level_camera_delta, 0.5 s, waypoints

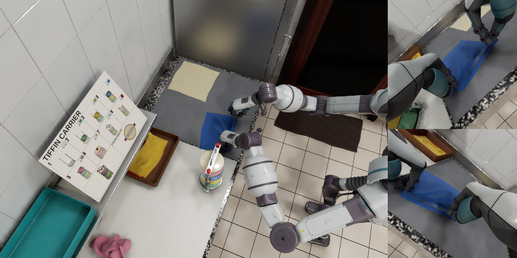R 252 1463 952, 0 100 0, -97 0 23, 0, tips 16 61 150, 31 63 154, 6 77 153. L 187 1498 783, 1 100 0, 80 0 -60, 0, tips 20 -48 153, 30 -63 155, 6 -62 155. Base. Camera 1519, 0 86 51, 100 0 0

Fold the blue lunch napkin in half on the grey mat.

R502494501500501500500t507514494i498487494m500498499 L500469500500500501500t504475491i499516493m501508496 B500500500
